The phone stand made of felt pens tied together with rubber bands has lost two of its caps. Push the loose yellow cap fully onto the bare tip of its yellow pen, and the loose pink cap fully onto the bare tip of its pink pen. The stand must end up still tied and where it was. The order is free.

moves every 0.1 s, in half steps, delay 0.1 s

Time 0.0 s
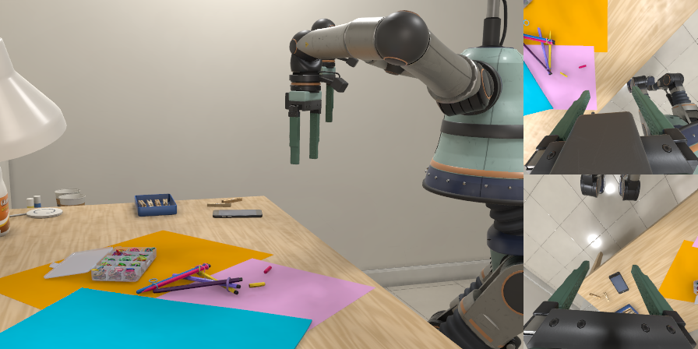C510 R540540663500600500450500414080e597497702 L523553575500600500549500587080e559491513

hold
R500504500 L500504500
R500512500e500514500 L500514500e500514500
R500526500e500526500 L500526500e500528500
R500538500e500536500 L500536500e500538500
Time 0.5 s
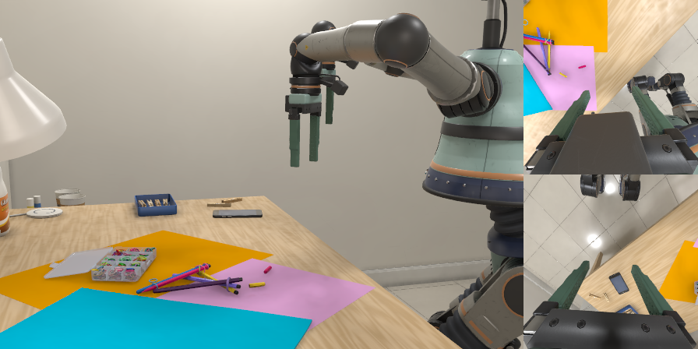C510 R540542663500600500449500414080e597499702 L523555575500600500549500587080e559492513

R500546500e499544502 L500546500e500542500
R500550500e499546502 L500550500e500544500
R500548500e500546500 L500550500e500544500
R500546500e500544500 L500546500e500544500
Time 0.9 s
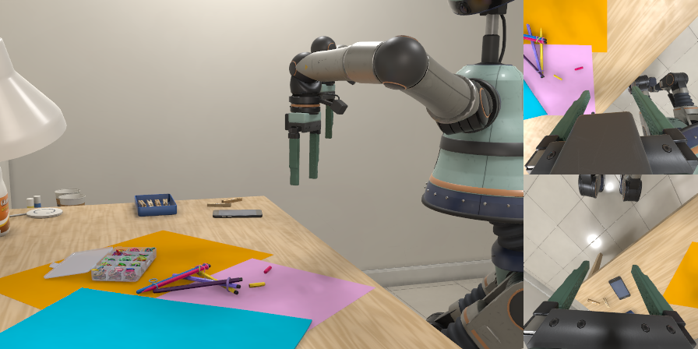C510 R540553663500600500450500414080e597508703 L523566575500600500549500587080e559501513

R500544500e500544500 L500544500e500544500
R500542500e500542500 L500542500e500544500
R500540500e500542500 L500540500e500542500
R500540500e500542500 L500540500e500542500
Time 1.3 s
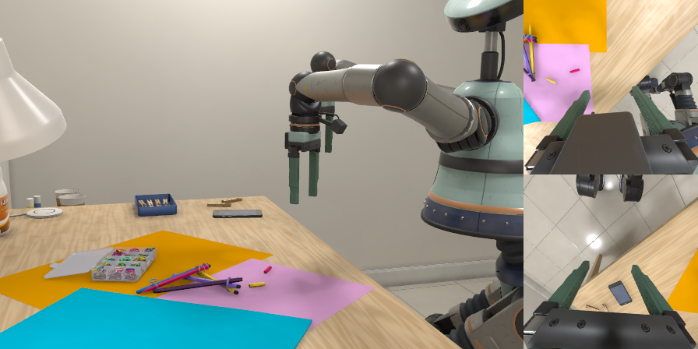C510 R540562663500600500449500414080e597517703 L523575575500600500549500587080e559511513

R500542500e500542500 L500542500e500542500
R500542500e500542500 L500542500e500542500
R500542500e500542500 L500542500e500542500
R500540500e500542500 L500540500e500542500
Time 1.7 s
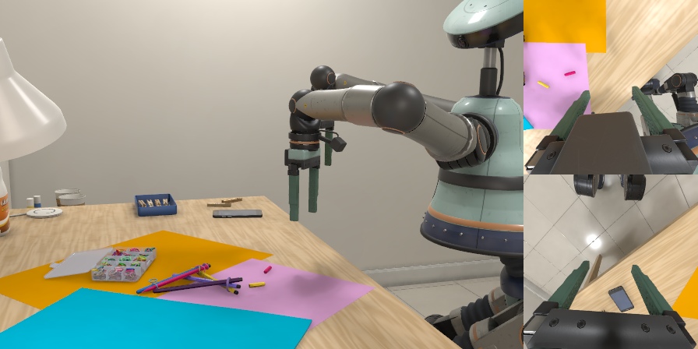C510 R540572663500600500450500414080e597527703 L523585575500600500549500587080e559520513

R500538500e500538500 L500536500e500540500
R500530500e501534498 L500528500e502536501
R500516500e499522497 L500518500e502524501
L500506500
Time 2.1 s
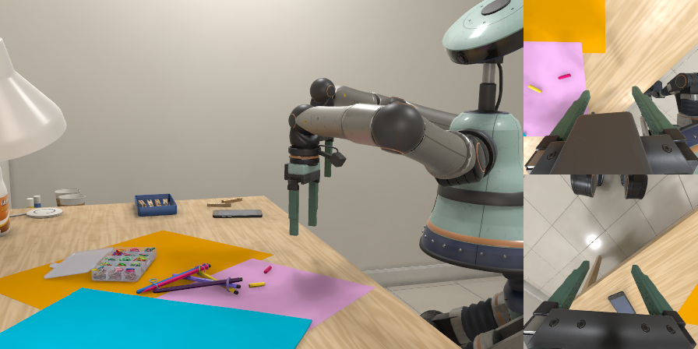C510 R540579663500600500450500414080e597535702 L523592575500600500549500587080e559528513

hold
hold
hold
hold
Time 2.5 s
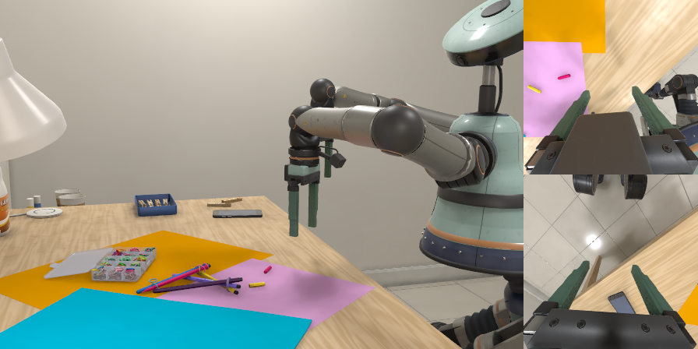C510 R540579663500600500450500414080e597536702 L523592575500600500549500587080e559529513

L494500489500510500460
L487498475501520503460
L481498463503528503460
L477498457503534503460
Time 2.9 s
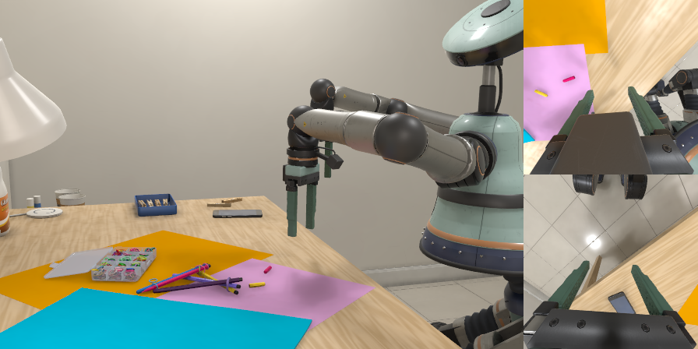C510 R540579663500600500450500414080e597536702 L521591571499600501557500582061e560533511

L475498456503538503468
L477498459503538503500
L478498460503536503500
L478498460503536503500
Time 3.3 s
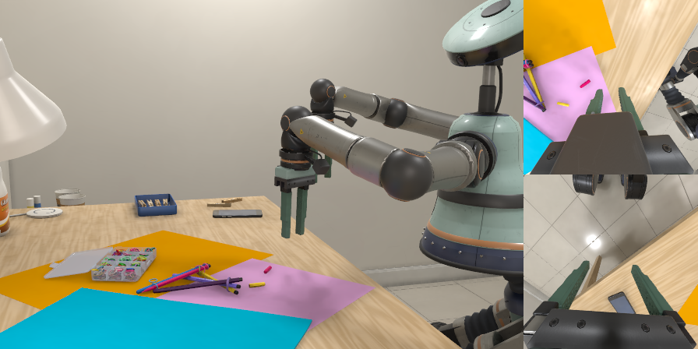C510 R540579663500600500450500414080e597536702 L516591562497600505578499563025e562548507

L480500461503538503500
L481500463503538503500
L482502466503538503500e508516497
L482502466504536502500e509504495
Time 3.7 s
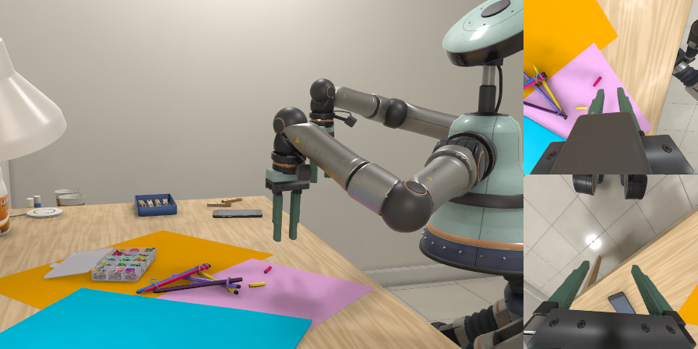C510 R540579663500600500450500414080e597536702 L512591554497600509592499538024e563561507

L483500469504536502500e505508498
L482500470504538502500e503504499
L484502471504538502500e501494498
L485502474504538502500e501492498
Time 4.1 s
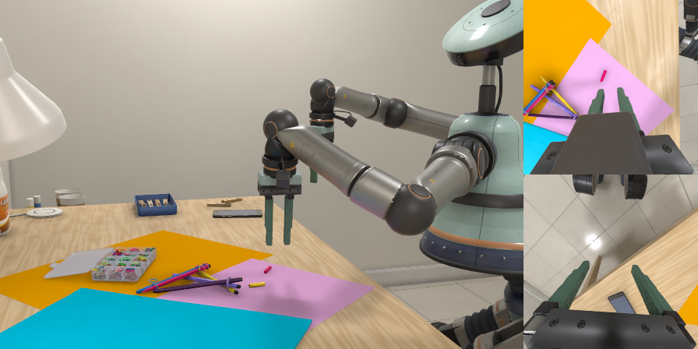C510 R540579663500600500450500414080e597536702 L508591547499599513599499511024e564563506

L486504476504538502500e501492498
L486504476504538500500
L488504477504536500500
L487504479504536500500
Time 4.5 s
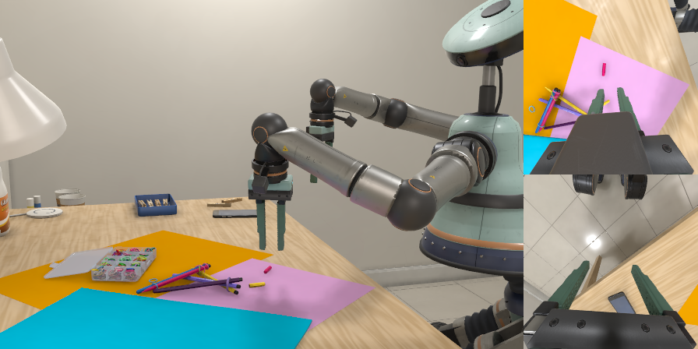C510 R540579663500600500450500414080e597536702 L505592541503599516599499483024e564560506

L489504480504538500500
L490506483503538497500
L491506485503538497500
L491506485504538500500
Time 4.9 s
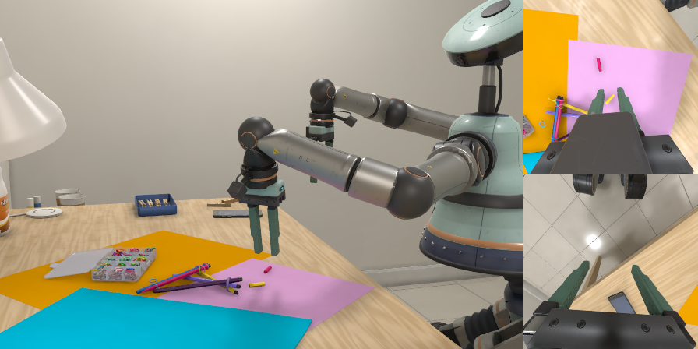C510 R540579663500600500450500414080e597536702 L503593537510598518590499456024e563555506

L493508486504536500500
L494508489503536497500
L493508490503538497500
L493508490503538497500
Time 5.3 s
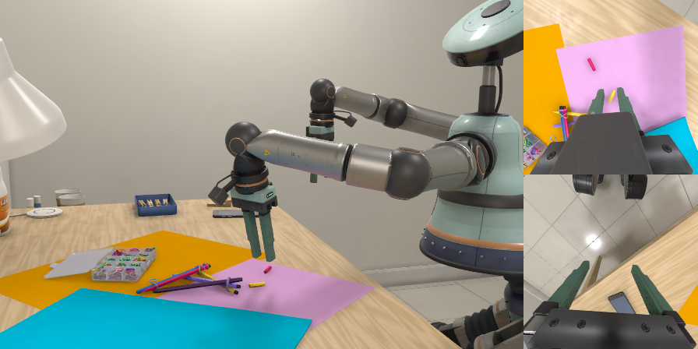C510 R540579663500600500450500414080e597536702 L501595534516597517574499433024e561547507

L496510494504538495500
L496510494503536497500
L498510495503536497500
L497510497503536497500
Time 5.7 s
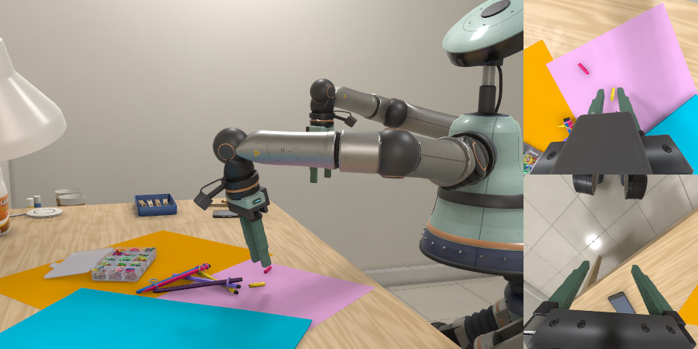C510 R540579663500600501450500414080e597536702 L501597532523596514553500415024e558539511

L498508499502530496500
L500506500501522498500
hold
L500500500500504500500
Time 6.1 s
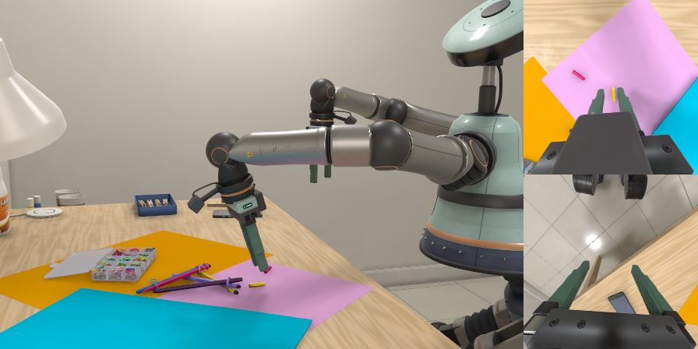C510 R540579663500600500450500414080e597536702 L500598532528596510535500406024e554536515

hold
hold
L502514496500498500500
L504528495
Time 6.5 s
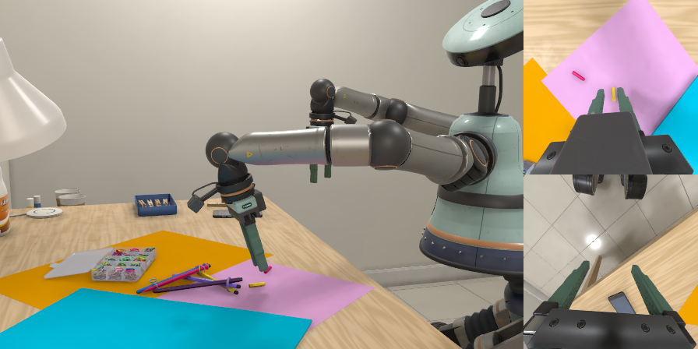C510 R540579663500600500450500414080e597536702 L500598532528596510534500406024e554536515

L504534495
L502532496500498500500
L501524498
L500516500
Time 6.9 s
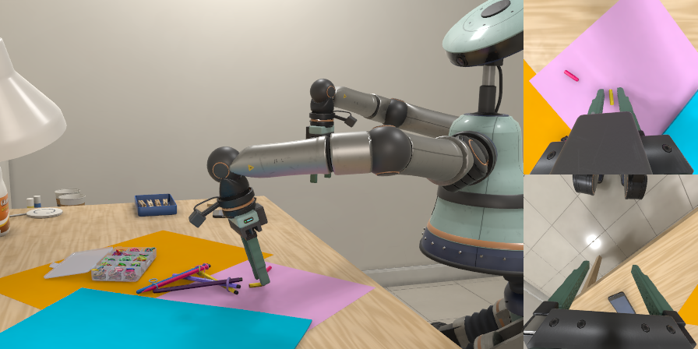C510 R540579663500600500450500414080e597536702 L501605531528595510535500406024e554538514

L500512500
L500510500
L500510500
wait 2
L498504499
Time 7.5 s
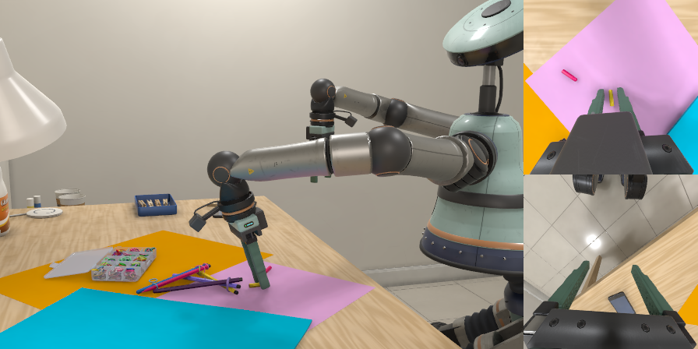C510 R541579663500600500450500414080e597536702 L501607531528596510535499406024e554539514

L495500498
hold
L498498499
hold
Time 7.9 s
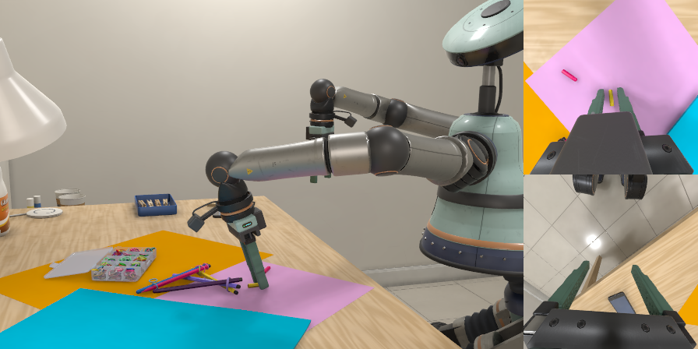C510 R540579663500600500449500414080e597536702 L501607531528595510535499406024e554539515

L500500500500500500476
hold
hold
hold
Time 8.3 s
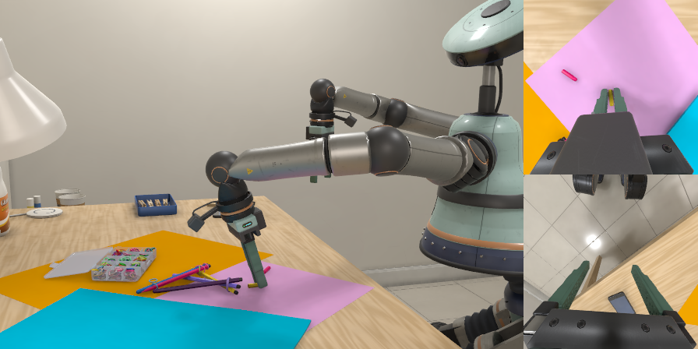C510 R540579663500600500449500414080e597536702 L501607531528595510535500406008e554539515

hold
hold
L502490501500498500500
L505472504500494500500
L505464509500486500500
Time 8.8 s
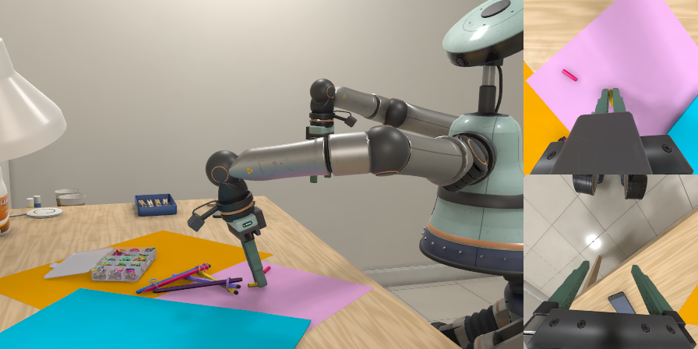C510 R540579663500600500450500414080e597536702 L501606531528595510536499407008e554538515

L500466511500474500500
L494472513500466500500
L489474515500464500500
L486476518501464498500
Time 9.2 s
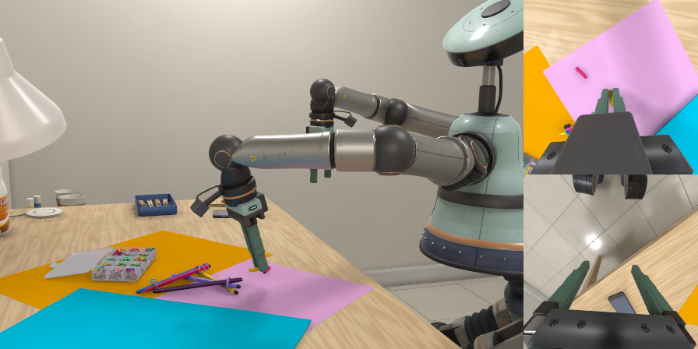C510 R540579663500600500450500414080e597536702 L500599533525596515552500414008e556538513

L481478518501462498500
L479482519500464500500
L473484521500464500500
L472486523500464500500
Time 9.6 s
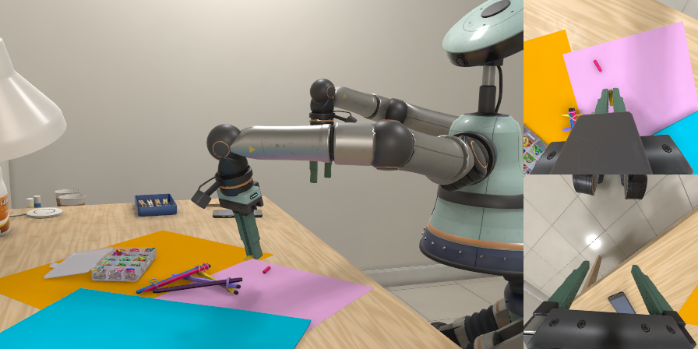C510 R540579663500600500450500414080e597536702 L497594537520595522573500432008e555536514

L470490524500464500500
L466492522500462500500
L465494524500462500500
L465496524499464502500
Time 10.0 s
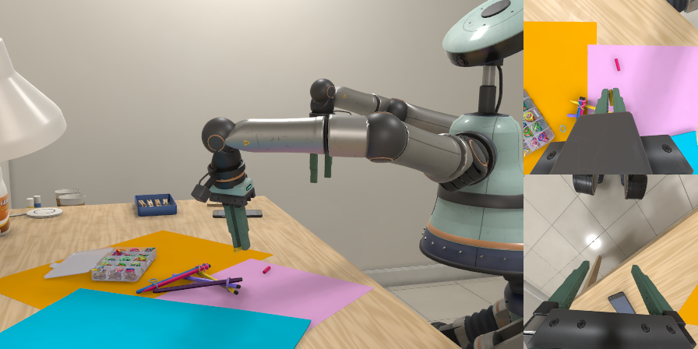C510 R540579663500600500450500414080e597536702 L490591542514595526589499455008e553533518

L464498523499464502500
L462500522500464500500
L461502524500464500500
L461504524500464500500
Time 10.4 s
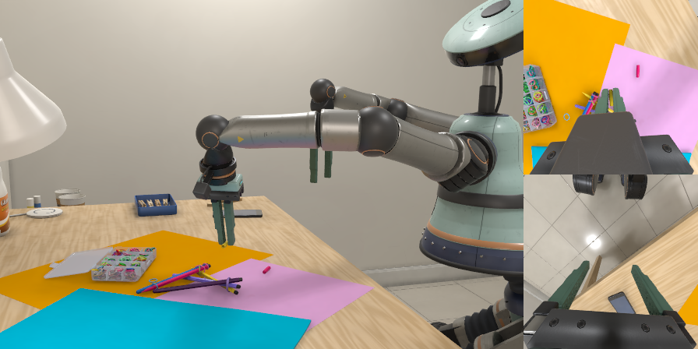C510 R540579663500600501450500414080e597536702 L482591547506596529598500481008e549531522

L462506522500464500500
L462510521500464500500
L463512519502462501500
L463514519500462500500
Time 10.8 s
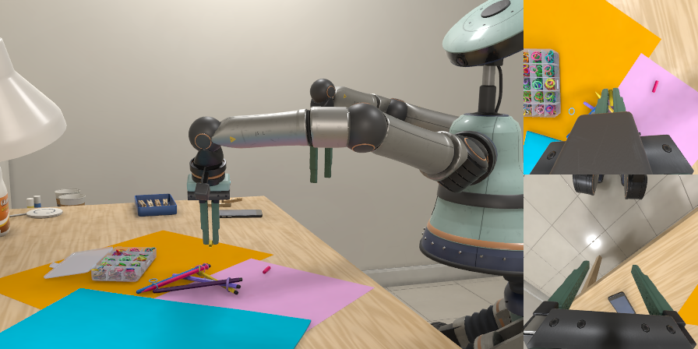C510 R540579663500600501450500414080e597536702 L473592552498596529600500509008e546530527

L466516518500464500500
L469518517500464500500
L470520513500464500500
L473524512500464500500
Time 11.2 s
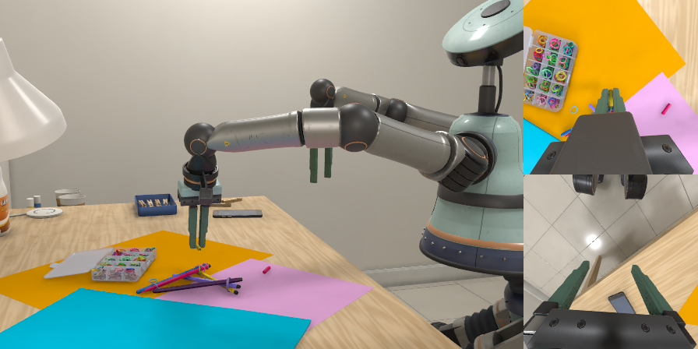C510 R540579663500600501450500414080e597536702 L466596556490596528593500536008e543530532

L476526509499464502500
L480528506499470502500
L482530505500482500500
L488528501500492500500
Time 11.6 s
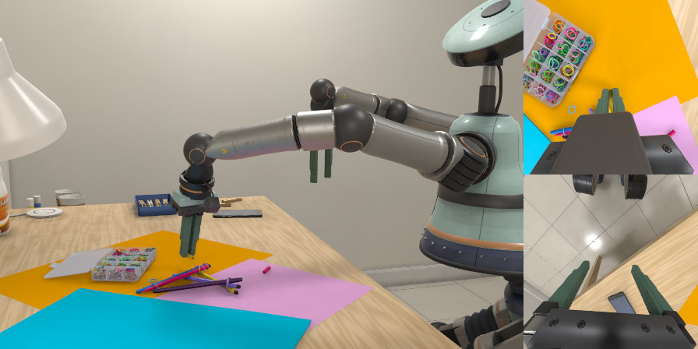C510 R540579663500600500450500414080e597536702 L461601558482595524581500559007e541531534

L494520499
L497514501
L500514500500500500500
L500510500
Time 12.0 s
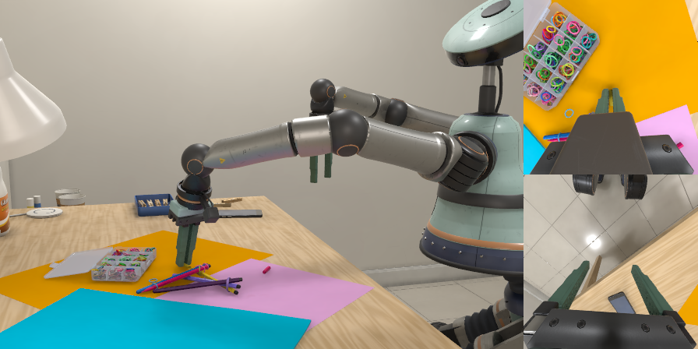C510 R540579663500600500450500414080e597536702 L459606558482595523579500562007e539533536

hold
hold
hold
hold
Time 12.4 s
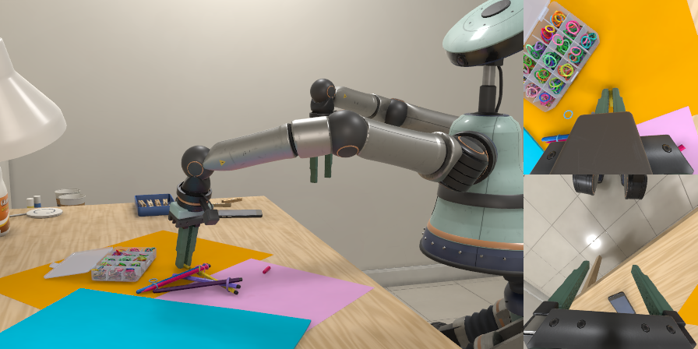C510 R540579663500600500450500414080e597536702 L459606558481595523579500562007e539533536

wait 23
L501502498
L501496498
L502492496502500501500
L500490496504500502500
L501494492504500502500
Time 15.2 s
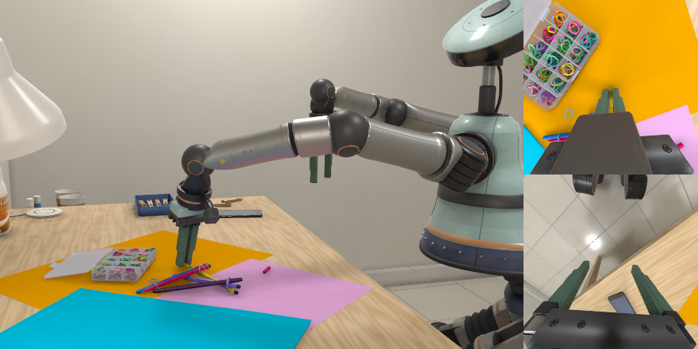C510 R540579663500600500450500414080e597536702 L459605558481595524579500562007e540533535

L504496491
L507498490e508492492
L508498491
L508500491
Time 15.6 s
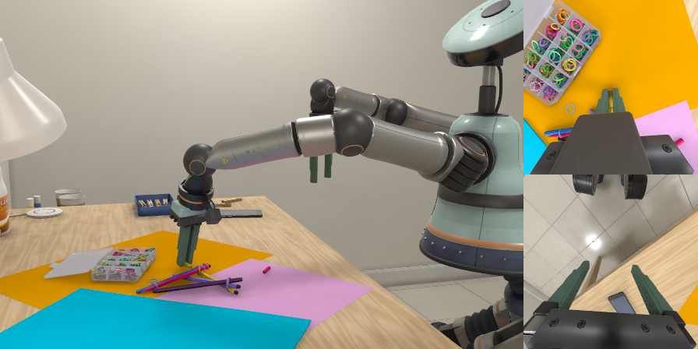C510 R540579663500600500450500414080e597536702 L460605556480595525579500562007e541532533

L509502489
L509502489500500500500
L508500491
L509500489
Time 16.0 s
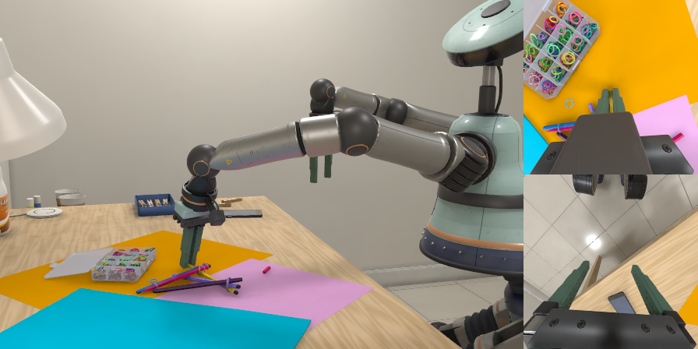C510 R540579663500600500449500414080e597536702 L462605554480595525579500562007e543532531

L507500488
L507500488
L508502491
L505500493
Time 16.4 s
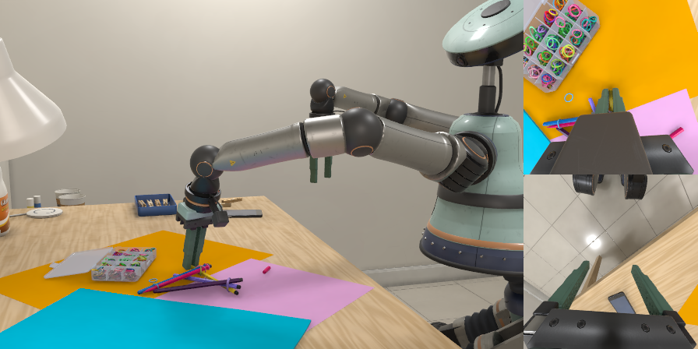C510 R540579663500600500450500414080e597536702 L464605551480595525579500562007e545532528

hold
L500500500
hold
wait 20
L500500500500500500510
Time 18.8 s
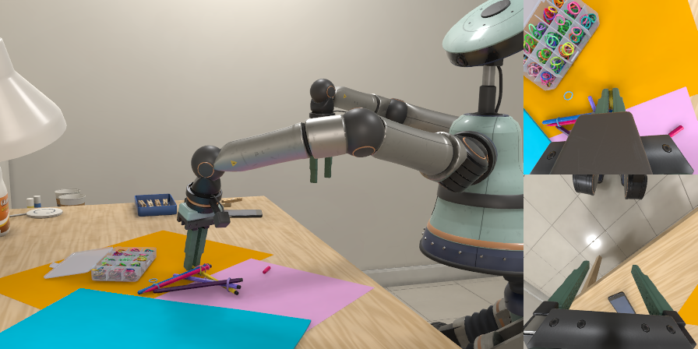C510 R540579663500600500450500414080e597536702 L464605551480595525579500562007e545532527

L500500500500500500507
hold
L501490498502500501500
L504474495
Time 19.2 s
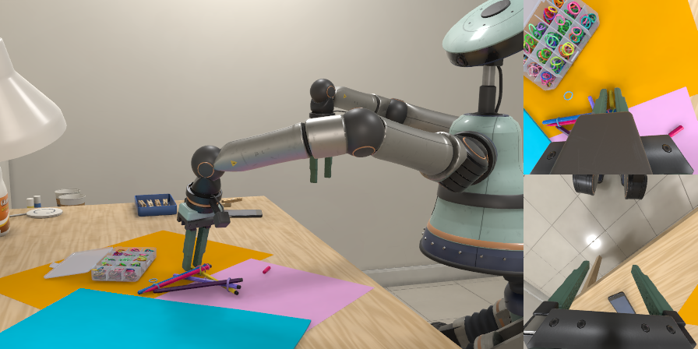C510 R540579663500600500450500414080e597536702 L464605551480595525579500562014e545532527

L509468489501500503500
L514472482501500503500
L522482470502500501500
L530490461502500501500
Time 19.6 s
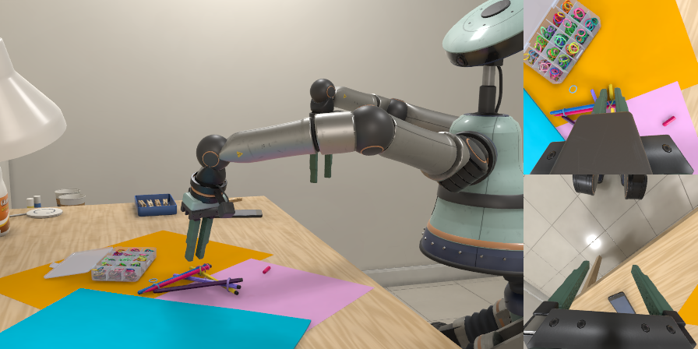C510 R540579663500600500450500414080e597536702 L467599548479594527579500562014e549530523

L530498461
L528506466e530514467
L519514478
L510522487
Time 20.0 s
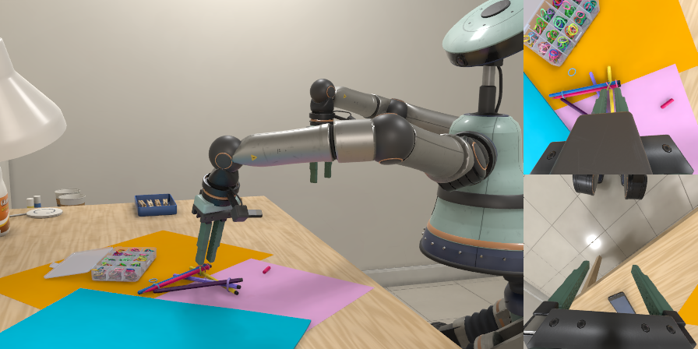C510 R540579663500600500449500414080e597536702 L473599540478594527579500562014e556533515

L505524493500500500500
L503524499
L500520500
L500516500
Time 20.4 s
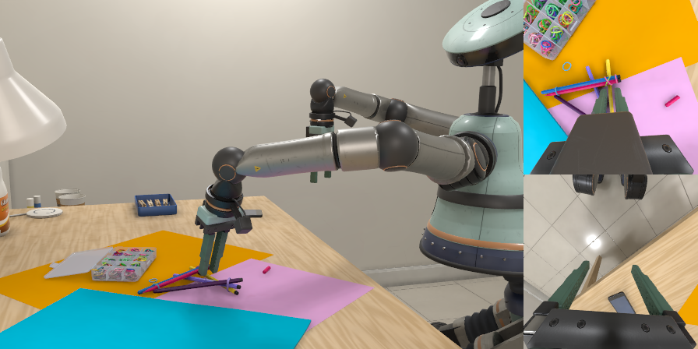C510 R540579663500600500449500414080e597536702 L474604539478594527579500562014e557536513

L500508500
L500504500
hold
hold
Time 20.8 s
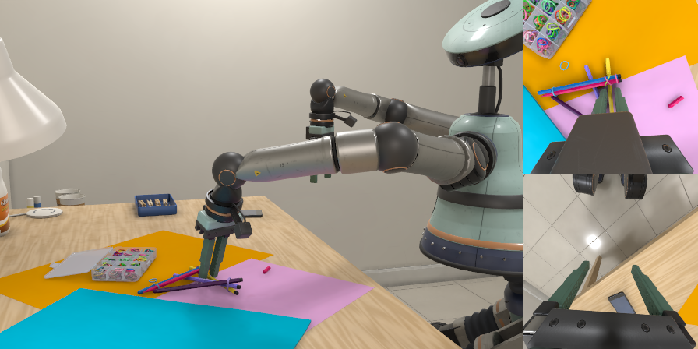C510 R540579663500600500450500414080e597536702 L474606539478594527579500562014e557537513

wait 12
L500500500500500500486
hold
hold
hold
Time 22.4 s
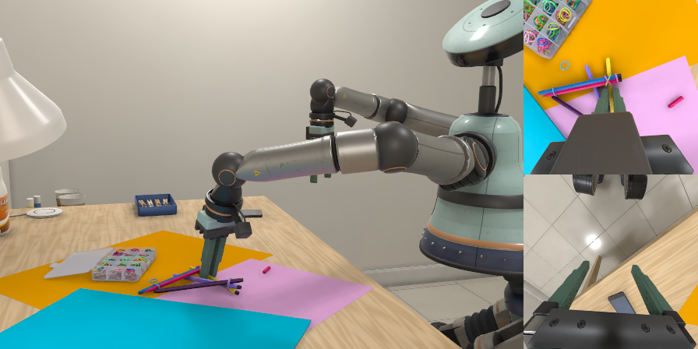C510 R540579663500600500450500414080e597536702 L474606539478594527579500562007e557537513

R499500497500502500460
R491502490497510503460 L500496500
R484506482495518507460 L501494503
R477508472492526509460 L507494510
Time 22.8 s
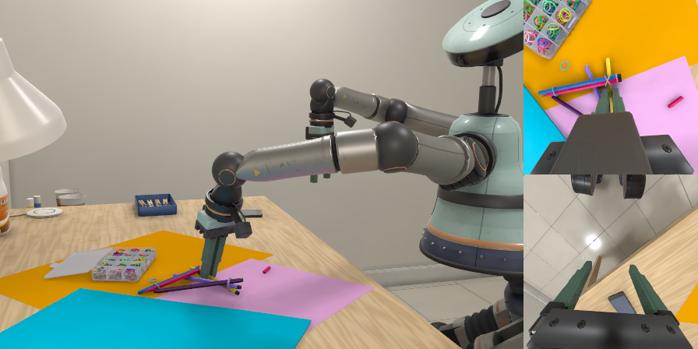C510 R540579662499600500447499415066e597536702 L474605539478594527579500562006e557537513

R473510466489532510460 L515496520
R471510466487534510460 L522494529
R473510466487534510461 L526492535
R473508466487534510500 L528492536e516496489
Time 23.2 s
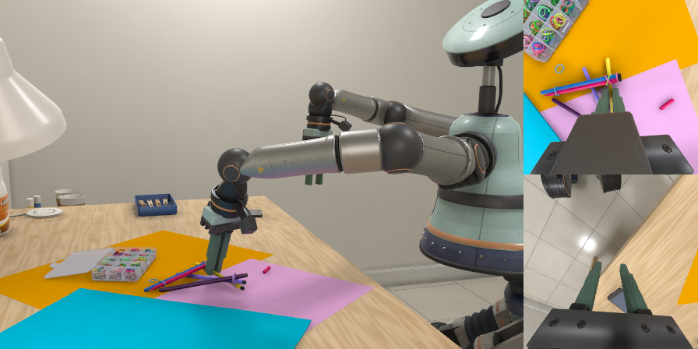C510 R534581655491599493430489430030e596538700 L477604543478594528579500562006e559537511

R472508468485532509500 L529492534e514488493
R472510468483532508500 L530494535
R474510469483532508500 L530496537
R474508469483530508500 L528498536
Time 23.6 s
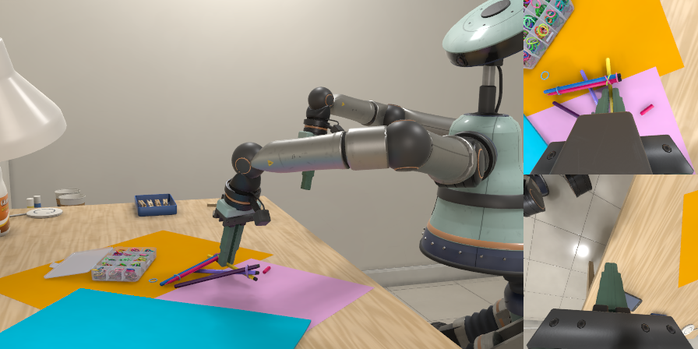C510 R528583648482597486416478451000e595541699 L483602551478594528579500562006e562535509

R474508469484528506500 L528498536
R476510470485528504500 L527500538
R476510470483528504500 L530500537
R477508472482528505500 L530500537
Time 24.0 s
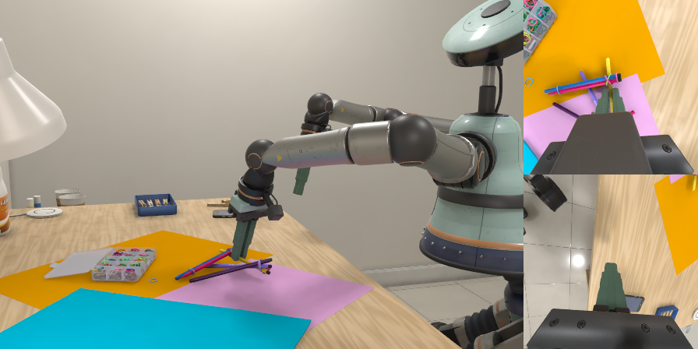C510 R523585642474594480409469474000e593543697 L489602559478594528579500562006e564533509

R477508472482528505500 L528500536e501478507
R477508472483526504500 L528500536e500476509
R476508474481526503500 L529500539e499484508
R478508475481524503500 L528500536
